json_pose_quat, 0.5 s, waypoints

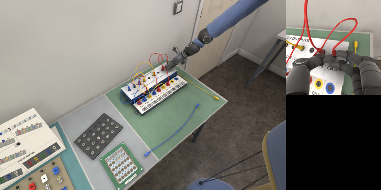R 522 -811 88, 57 -13 -81, -50 -84 -21, 0, tips 0 -11 160, 15 16 163, -15 -1 157. Base. Camera 494 119 921, 15 -60 -79, -98 -20 -4
{"arm": {"position": [0.522, -0.811, 0.088], "rotation": [0.023, -0.908, 0.284, -0.306], "gripper": 0.000, "thumb": [0.000, -0.011, 0.160], "index": [0.015, 0.016, 0.163], "middle": [-0.015, -0.001, 0.157]}, "base": [0.000, 0.000, 0.000]}

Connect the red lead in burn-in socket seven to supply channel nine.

{"arm": {"position": [0.522, -0.813, 0.089], "rotation": [0.023, -0.909, 0.285, -0.303], "gripper": 0.020, "thumb": [0.000, -0.023, 0.160], "index": [0.015, 0.021, 0.160], "middle": [-0.015, 0.021, 0.160]}, "base": [0.000, 0.000, 0.001]}
